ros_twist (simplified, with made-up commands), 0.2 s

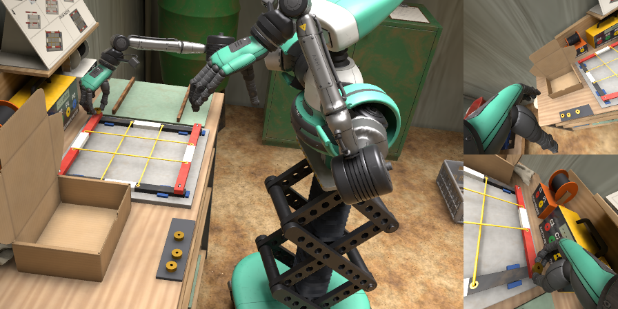R 701 -280 922, 0 -1 -100, 81 59 0, 18, tips 15 29 124, 24 63 125, 6 62 125, -10 40 66, -21 39 60. L 413 323 1268, 0 0 -100, -100 0 0, 96, tips 15 12 123, 21 -106 124, 4 -106 125, -13 -107 122, -28 -104 102. Base. Camera 589 1151 1701, -20 -81 -55, -98 18 9

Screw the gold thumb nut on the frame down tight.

right_twist: {linear: {x: 0.000, y: 0.007, z: -0.002}, angular: {x: 0.02, y: 0.01, z: -1.69}}
right_gripper: {position: 0.000}
right_thumb: {thumb_x: 0.014, thumb_y: 0.107, thumb_z: -0.056}
right_index: {index_x: -0.009, index_y: -0.056, index_z: -0.020}
right_middle: {middle_x: -0.005, middle_y: -0.051, middle_z: -0.027}
right_ring: {ring_x: 0.000, ring_y: -0.001, ring_z: -0.012}
right_little: {little_x: 0.000, little_y: 0.000, little_z: -0.010}
left_twist: {linear: {x: 0.000, y: 0.000, z: 0.000}, angular: {x: 0.00, y: 0.00, z: 0.00}}
left_gripper: {position: 0.096}
left_thumb: {thumb_x: 0.000, thumb_y: 0.000, thumb_z: 0.000}
left_index: {index_x: 0.000, index_y: 0.000, index_z: 0.000}
left_middle: {middle_x: 0.000, middle_y: 0.000, middle_z: 0.000}
left_ring: {ring_x: 0.000, ring_y: 0.000, ring_z: 0.000}
left_little: {little_x: 0.000, little_y: 0.000, little_z: 0.000}
cmd_vel: {linear: {x: 0.000, y: 0.000}, angular: {z: 0.00}}
